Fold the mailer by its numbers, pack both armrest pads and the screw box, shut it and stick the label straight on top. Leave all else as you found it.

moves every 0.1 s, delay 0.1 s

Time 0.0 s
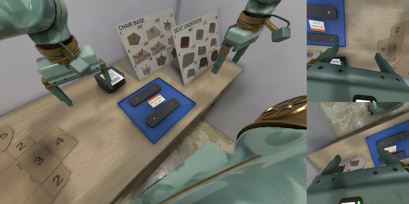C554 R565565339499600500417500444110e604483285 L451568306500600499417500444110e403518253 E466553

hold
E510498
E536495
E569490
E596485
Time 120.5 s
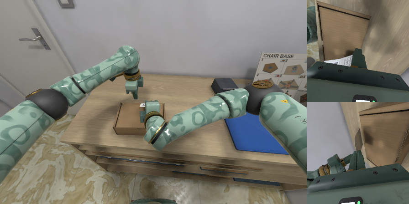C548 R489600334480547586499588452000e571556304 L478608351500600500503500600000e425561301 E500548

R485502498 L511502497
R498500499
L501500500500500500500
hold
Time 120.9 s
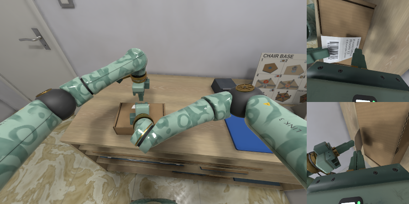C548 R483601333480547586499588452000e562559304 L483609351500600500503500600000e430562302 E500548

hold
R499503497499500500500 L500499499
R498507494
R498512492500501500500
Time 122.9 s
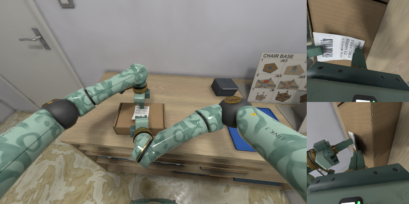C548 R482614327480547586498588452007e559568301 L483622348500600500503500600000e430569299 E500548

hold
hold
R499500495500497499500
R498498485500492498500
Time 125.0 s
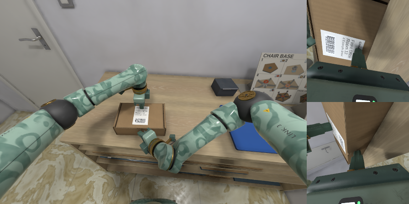C548 R482628315443550566532587462000e569563302 L483622347500600501503499600000e428569299 E500548

L499504480
L499504481
L499505480
L499505480
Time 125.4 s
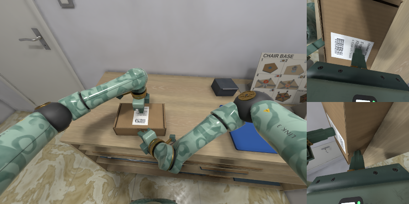C548 R482628314443550566532587462000e570563302 L483622340500600502503498600000e424571297 E500548

L499505480
L499505480
L499505479
L499504479
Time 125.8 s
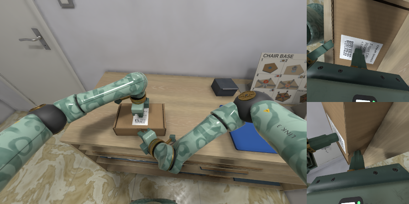C548 R482628314443550566532587462000e570563302 L483622333500600502503498600000e420572296 E500548

L499504479
L499505480
L499505484
hold
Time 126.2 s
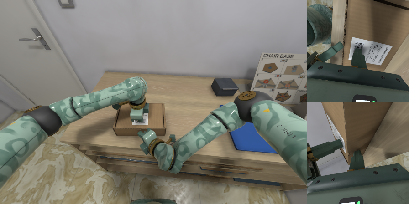C548 R482628314443550565532587462000e570563302 L482622326500600502503498600000e417572295 E500548

L500504494
hold
hold
R510492495500500500540 L497486497
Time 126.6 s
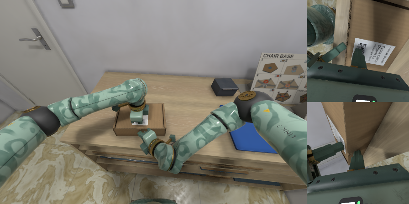C548 R482628314443550566532587462000e570563302 L482622325500600502503498600000e416572295 E500548

R519482486500500500540 L492470499500500498540
R517463478500500500540e519487499 L475468509504500494540
R508451476500501500540e511483502 L457479515507501491540
R501465484500500499530 L445488518509501489540
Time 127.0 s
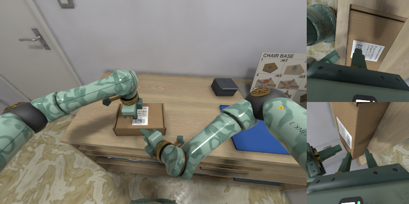C548 R488617308443550566532587462054e576560302 L475613326506600505503495600000e409567294 E500548

R500487494 L443492520510501488540
L444494520511501488540
L448494518510501490540
L467496511507501494500
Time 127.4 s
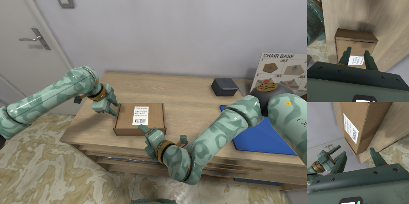C548 R489611305444550565533586462070e577556302 L451609334523595519502479598054e388570278 E500548

L488498504
hold
L501500500
hold
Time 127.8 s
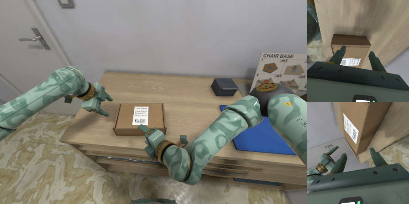C548 R488611305444550565533586462070e577556302 L445608337527594523502475597070e382569272 E500548

hold
hold
hold
hold
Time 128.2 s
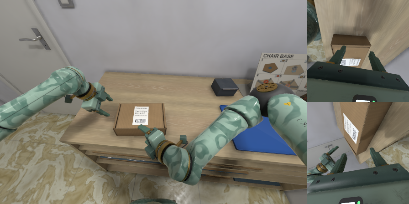C548 R488611305444550565533586462070e577556302 L445609337526594523502475597070e382569272 E500548

hold
hold
hold
hold
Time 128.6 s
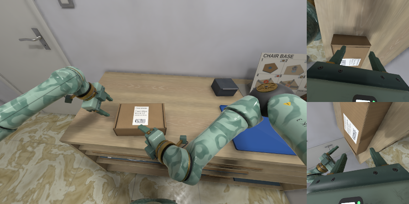C548 R488611305444550565533586462070e577556302 L446609337526594523502475597070e382569272 E500548

done
